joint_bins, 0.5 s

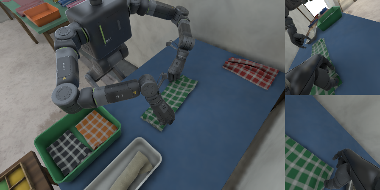R joints 81 38 -84 92 62 -75 52, 541 -160 70, -24 -2 -97, 97 7 -24, 48, tips 15 4 125, 15 90 126, 6 44 74, -10 40 66, -21 39 60. L joints 55 48 -66 107 87 -61 -39, 406 119 16, 0 0 -100, -7 100 0, 17, tips 15 -24 124, 15 -69 126, 6 -44 74, -10 -40 66, -22 -39 59. Torso joints 270. Base. Camera 778 -453 740, -48 39 -79, 74 66 -12

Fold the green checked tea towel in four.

128 128 128 128 128 128 128 127 128 128 128 128 128 128 128 128 128 128 128 128 128 128 128 128 128 128 128 128 128 128 13 128 124 128 128 133 128 128 128 128 128 128 128 128 128 128 128 128 128 128
